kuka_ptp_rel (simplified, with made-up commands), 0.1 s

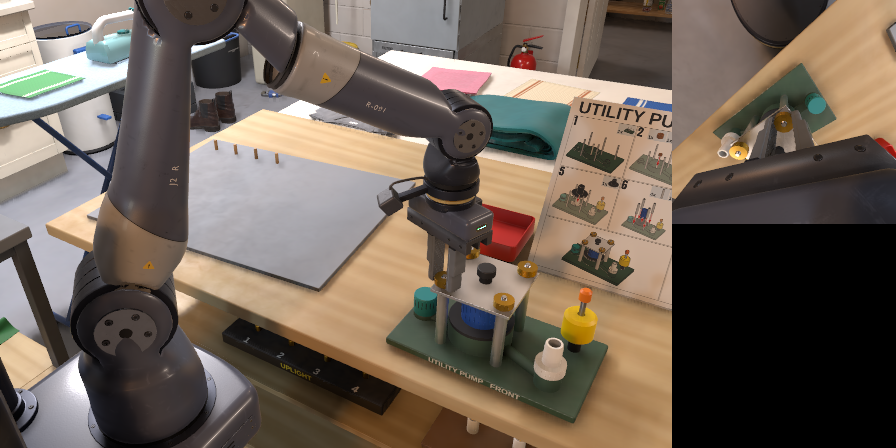R joints 41 25 93 0 62 162, 372 -268 135, 0 0 -100, 38 93 0, 24. Torso joints 487. Base. Camera -275 -528 651, 70 47 -53, 54 -84 -4

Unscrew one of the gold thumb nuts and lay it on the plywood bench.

PTP_REL {A1 0.02, A2 0.00, A3 -0.01, A4 0.04, A5 0.02, A6 -6.26}
GRIP(0.1)
